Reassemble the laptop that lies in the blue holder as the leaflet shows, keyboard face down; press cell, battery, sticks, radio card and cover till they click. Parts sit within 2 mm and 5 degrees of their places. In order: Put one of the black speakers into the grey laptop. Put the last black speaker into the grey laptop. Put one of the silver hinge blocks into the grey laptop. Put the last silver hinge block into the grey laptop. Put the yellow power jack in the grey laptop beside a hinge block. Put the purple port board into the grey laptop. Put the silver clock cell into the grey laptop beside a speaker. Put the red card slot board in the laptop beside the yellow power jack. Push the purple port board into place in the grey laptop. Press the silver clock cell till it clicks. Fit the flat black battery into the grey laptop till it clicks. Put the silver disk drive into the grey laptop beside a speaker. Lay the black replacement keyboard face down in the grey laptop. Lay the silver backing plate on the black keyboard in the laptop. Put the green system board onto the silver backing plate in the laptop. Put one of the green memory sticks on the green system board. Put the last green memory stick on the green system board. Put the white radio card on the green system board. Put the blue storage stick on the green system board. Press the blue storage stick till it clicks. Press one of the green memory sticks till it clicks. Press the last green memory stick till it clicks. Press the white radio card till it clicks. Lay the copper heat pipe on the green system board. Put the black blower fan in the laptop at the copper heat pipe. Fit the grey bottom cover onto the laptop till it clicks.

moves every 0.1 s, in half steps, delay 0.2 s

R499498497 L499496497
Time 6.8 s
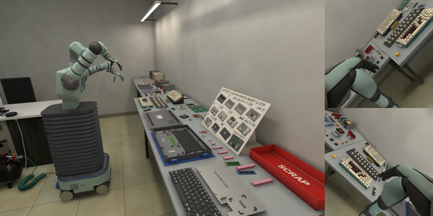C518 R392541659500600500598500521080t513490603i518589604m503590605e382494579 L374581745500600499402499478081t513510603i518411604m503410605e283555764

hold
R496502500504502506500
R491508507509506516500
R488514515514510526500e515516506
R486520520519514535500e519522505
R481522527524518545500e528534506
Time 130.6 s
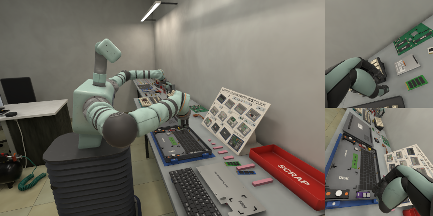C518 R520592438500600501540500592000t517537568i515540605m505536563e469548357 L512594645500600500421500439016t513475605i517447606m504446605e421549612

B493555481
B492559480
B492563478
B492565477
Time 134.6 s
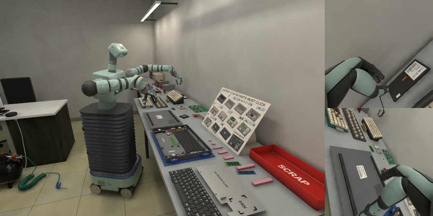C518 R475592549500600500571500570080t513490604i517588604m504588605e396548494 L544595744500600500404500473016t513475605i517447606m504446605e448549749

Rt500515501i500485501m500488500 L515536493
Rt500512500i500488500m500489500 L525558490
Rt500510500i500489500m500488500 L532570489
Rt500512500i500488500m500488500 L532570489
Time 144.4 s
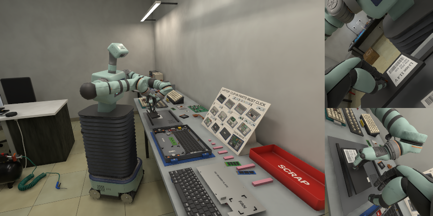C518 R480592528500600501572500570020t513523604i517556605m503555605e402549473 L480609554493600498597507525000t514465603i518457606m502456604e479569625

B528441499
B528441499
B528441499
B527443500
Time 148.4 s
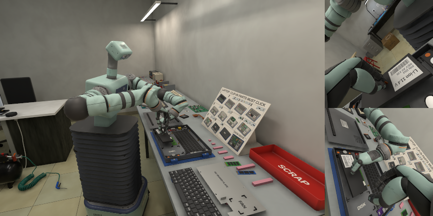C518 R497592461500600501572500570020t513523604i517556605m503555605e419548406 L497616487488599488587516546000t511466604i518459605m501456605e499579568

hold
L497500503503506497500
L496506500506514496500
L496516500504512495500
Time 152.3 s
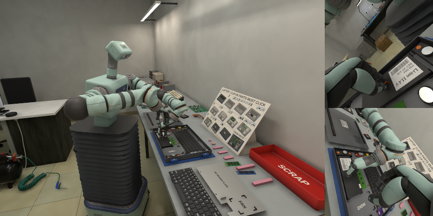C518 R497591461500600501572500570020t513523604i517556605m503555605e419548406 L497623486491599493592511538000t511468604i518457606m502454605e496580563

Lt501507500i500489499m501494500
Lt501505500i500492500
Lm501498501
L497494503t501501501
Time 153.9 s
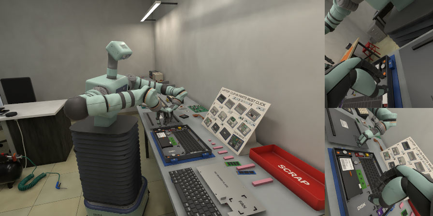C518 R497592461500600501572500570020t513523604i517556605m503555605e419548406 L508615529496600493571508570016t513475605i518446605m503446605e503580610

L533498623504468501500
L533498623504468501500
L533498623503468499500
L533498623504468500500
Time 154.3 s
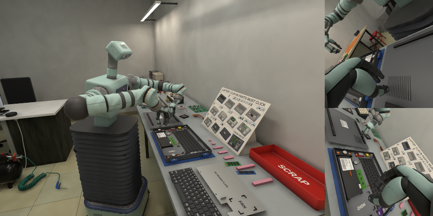C518 R497592461500600501572500570020t513523604i517556605m503555605e419548406 L517615559497600494548507587016t513475605i518446605m503446605e491576641

L531498621504468500500
L532500619504468500500
L531498621504468500500
L531498621503468499500
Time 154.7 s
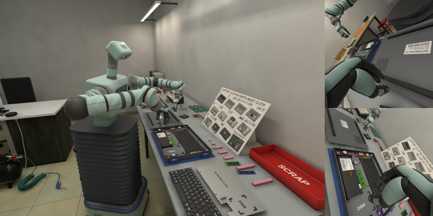C518 R497591461500600501572500570020t513523604i517556605m503555605e419548406 L523615583498600496528505596016t513475605i518446605m503446605e481571653

L532498619503468499500
L532498619504468500500e469470520
L532498619504468500500e475474514
L531498616504470500500e484486509
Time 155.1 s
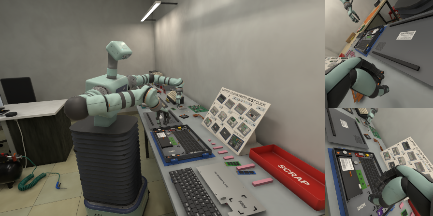C518 R497591461500600501572500570020t513523604i517556605m503555605e419549406 L532615614500600497500503600016t513475605i518446605m503446605e467561663

L526506606504472500500e494500504
L524514590503476499500e500506500
L517520564503482499500e505514498
L510522540502488501500
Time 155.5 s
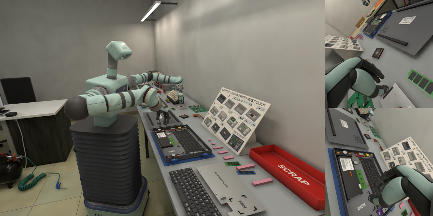C518 R497591461500600500572500570020t513523604i517556605m503555605e419549406 L537616635500600499481501598016t513475605i518446605m503446605e465559665

L504512518502494501500
hold
hold
hold
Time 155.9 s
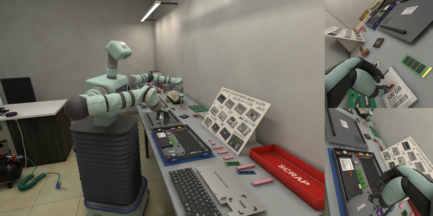C518 R497591461500600500572500570020t513523604i517556605m503555605e419549406 L540620643500600500473500596016t513475605i518446605m503446605e465562665

hold
L499498497
L498498495
hold
L497496497
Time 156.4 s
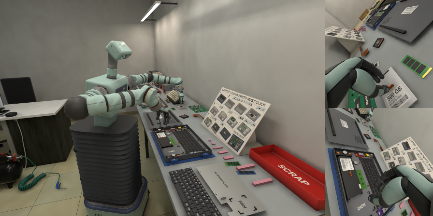C518 R497591461500600500572500570020t513523604i517556605m503555605e419548406 L540620643500600500473500596016t513475605i518446605m503446605e465562665

hold
hold
L499514502500502500500
L500530504
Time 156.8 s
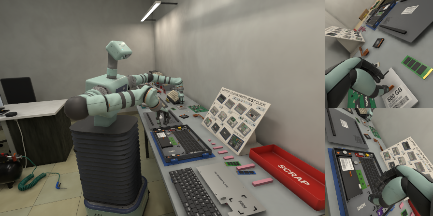C518 R497591461500600500572500570020t513523604i517556605m503555605e419548406 L540620642500600500473500596016t513475605i518446605m503446605e465562665

L501534503
L500528500
L497514501
hold
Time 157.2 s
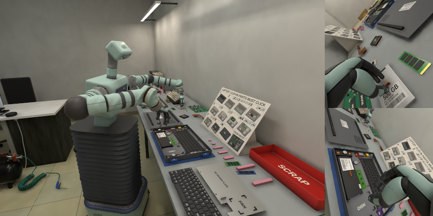C518 R497591461500600500572500570020t513523604i517556605m503555605e419549406 L540626643500600500474500597016t513475605i518446605m503446605e466566664

L496500499
hold
Lt501497500i500502500m500502500
Lt501494500i500504500m500504500
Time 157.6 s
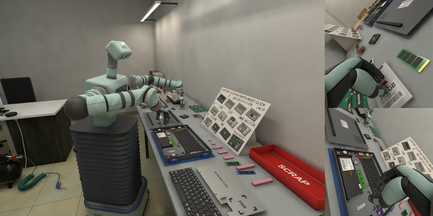C518 R497591461500600500572500570020t513523604i517556605m503555605e419549406 L540628643500600500474500597016t512475605i518446605m503446605e466567664

Li500504500m500504500
Lt500493499i500505500m500505500
Lt500493499i500505500m500505500
Li500505500m500505500
Lt500495500i500505500m500505500
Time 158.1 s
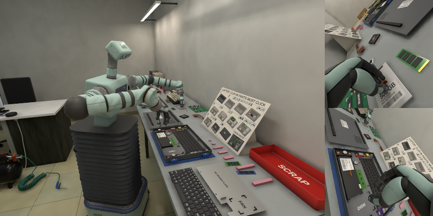C518 R497591461500600500572500570020t513523604i517556605m503555605e419549406 L540628643500600501474499597008t513471605i518451605m503450605e466567664

Lt500499500m500501500
Lt501489496i499506497m500502498
Lt503479490i499512493m501506496
Lt504472484i499516490m501508495
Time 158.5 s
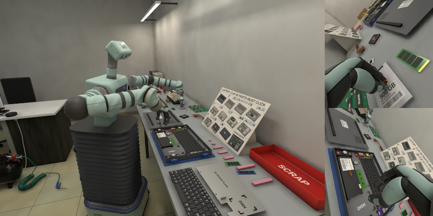C518 R497591461500600500572500570020t513523604i517556605m503555605e419549406 L540627643500600500474500597000t512468605i518456606m503455605e466567664

Lt504474486i498516491
Li498517491m500509495
hold
L496494499m500509496
L498478495494500498500
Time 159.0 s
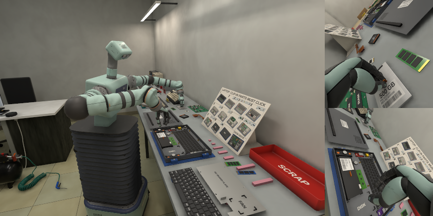C518 R497591461500600500572500570020t513523604i517556605m503555605e419549406 L540628643500600500474500597000t513465604i518456604m504455604e466567664

L497460484491496496500e492494505
L497456452494484498500e486484510
L497460418498472499500
L497468390500466500500
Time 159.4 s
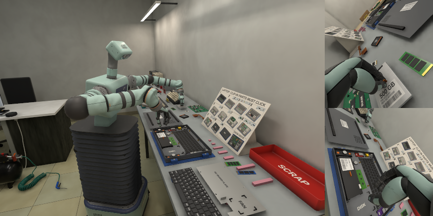C518 R497591461500600500572500570020t513523604i517556605m503555605e419548406 L540624641501600497473503596000t513465604i517456604m504456605e465566664

L495474376500462500500
L495478370499458497500
L495482370499458497500
L496482368498460499500
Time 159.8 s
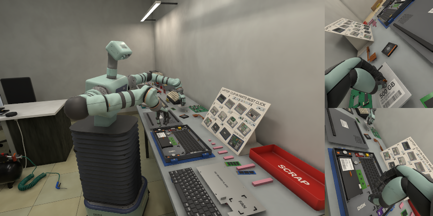C518 R497591461500600500572500570020t513523604i517556605m503555605e419549406 L540618619501600498450503586000t513465604i517456604m504456605e463559666

L496482368498460499500
L498482369498458499500
L497482371497458497500
L497482371497458497500
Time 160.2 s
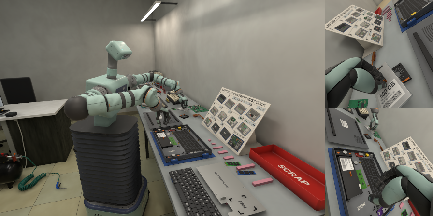C518 R497591461500600500572500570020t513523604i517556605m503555605e419549406 L540615590502600499425502567000t513465604i517456604m504456605e472561660

L497482373498458499500
L497482383498460499500
L496486396498466499500
L495488421498474499500
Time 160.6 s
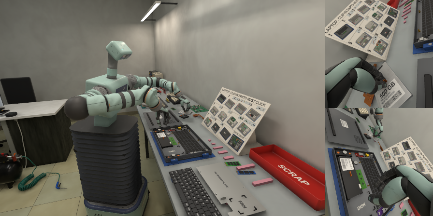C518 R497592461500600500572500570020t513523604i517556605m503555605e419548406 L540611559503600499407504536000t513465604i517456604m504456605e495572636

L496490449501482498500
L496494477
Lt503475487i499517492m500510495
L499498504
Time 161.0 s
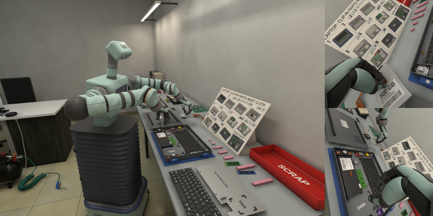C518 R497592461500600501572500570020t513523604i517556605m503555605e419548406 L540610543504600500402504520000t513465604i517456604m504456605e502572622

hold
hold
hold
L499496504
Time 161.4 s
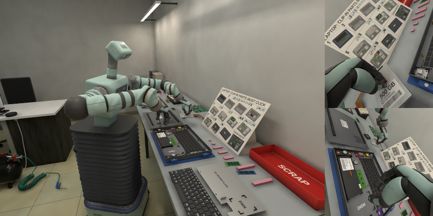C518 R497592461500600501572500570020t513523604i517556605m503555605e419548406 L540610543504600500402504520000t513465604i517456605m505456605e502573621

R498498499 L498498506
hold
R497496501
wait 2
B500498501
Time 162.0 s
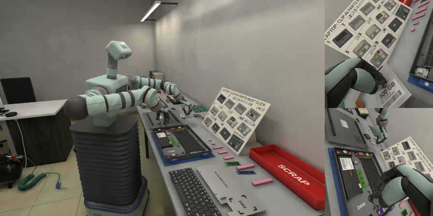C518 R497592460500600501572500570020t513523604i517556605m503555605e418548406 L540610543504600500402504520000t513465604i517456605m505456605e502573622

B499493503
L498496499 B498487506
L497494497500500500500 B497479509
B496472512
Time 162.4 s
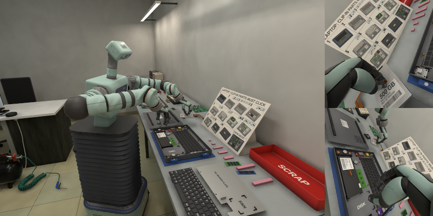C518 R497591460500600500571500570020t513523604i517556605m503555605e419548405 L539610543504600500402504519000t513465604i517456605m505456605e501573621

B495465515
B494459518
B494454521
B493448523
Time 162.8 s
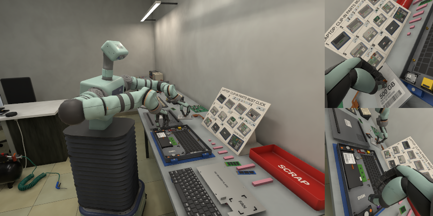C518 R496591449500600500568500574020t513523604i517556605m503555605e420548390 L534610534504600500401504514000t513465604i517456605m505456605e492573610

B493444524
B492440526
B492437528
B492434530
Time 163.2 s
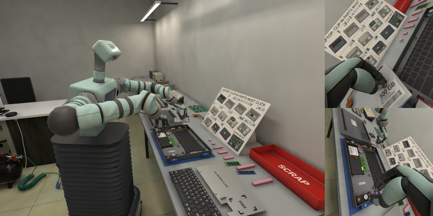C518 R495592433500600500562500578020t513523604i517556605m503555605e425548368 L527610520504600500400504507000t513465604i517456605m505456605e479573593

Lm499510494 B491432530
B491431530
Lm501509495 B491430531
Lm503506497 B492431531
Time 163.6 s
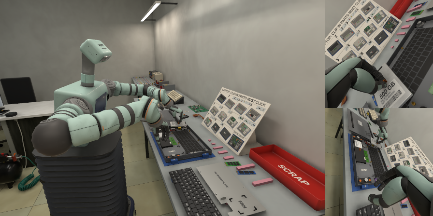C518 R496592416500600500555500583020t513523604i517556605m503555605e430548349 L520610506504600501400504498000t512465604i517456605m501457604e468573577

B492432530
Lm501508495 B492434528
B492437528
B492441526
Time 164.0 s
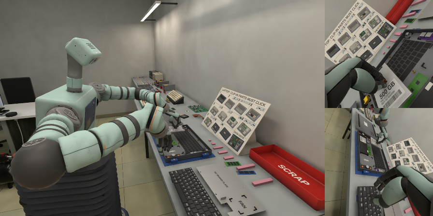C518 R499592393500600501546500589020t513523604i517556605m503555605e442548317 L514610485504600501401504488000t513465604i517456605m503456605e453573548

B492445524
B493449523
B494454520
B495460517
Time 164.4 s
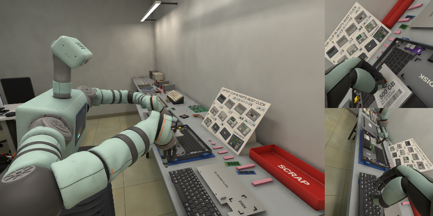C518 R502592379500600501540500592020t513523604i517556605m503555605e449548301 L511610472504600501402504481000t512465604i517456605m502457604e447573533

B496467515
B496474512
B497480509
B498487506
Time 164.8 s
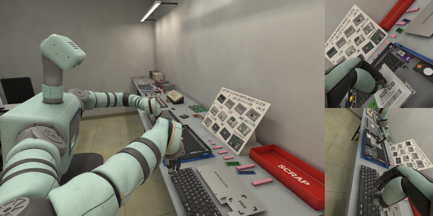C518 R506592368500600501535500594020t513523604i517556605m503555605e457549287 L509610461504600502403504476000t512465604i517456605m502457604e441573518

B499494503
Lt502475487i499518491m502507496
hold
hold
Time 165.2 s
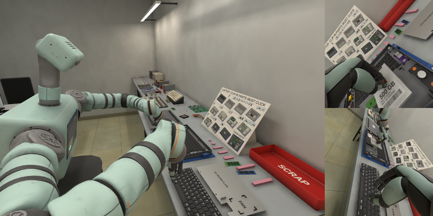C518 R507592365500600501534500594020t513523604i517556605m503555605e460548282 L509610459504600502403504474000t512465604i517456605m502456604e440573513

Li498516491m500510494
hold
hold
Li498515492m502509495
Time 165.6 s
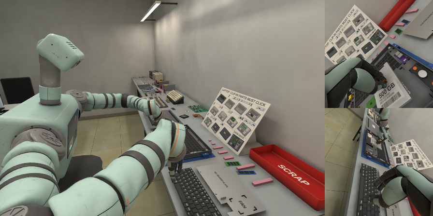C518 R506592366500600500534500594020t513523604i517556605m503555605e460548282 L509610459504600502403504475000t512465604i518457605m503455604e440573513

hold
hold
L497514490498498499500i499516491m500511494
L496532482496496500500
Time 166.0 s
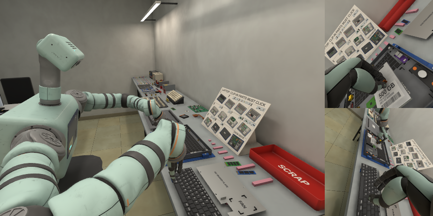C518 R507592366500600500534500594020t513523604i517556605m503555605e460548282 L509610459504600502403504475000t512465604i517456605m505455604e440573513

L497542480497496501500
L496542483498496499500t504475487i499515493m497513493
L496534492
L496522499
